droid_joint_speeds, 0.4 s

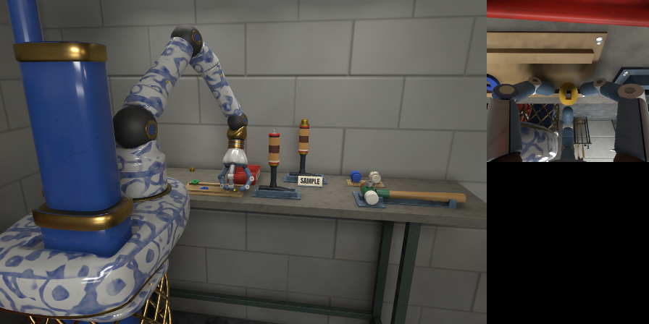R joints 12 43 -18 111 3 48 91, 354 -192 15, -38 0 -93, -46 -87 19, 42, tips 0 -30 132, 25 14 133, -25 14 133. Torso joints 526. Base. Camera -684 -406 431, 95 16 -28, 17 -99 -1

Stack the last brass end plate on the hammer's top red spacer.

[0.01, 0.02, 0.00, 0.02, 0.01, -0.04, 0.00, 0.71, 0.000, 0.000, 0.000, 0.000, 0.000, 0.000, 0.000, 0.000, 0.000, 0.000, 0.000, 0.000, 0.000]
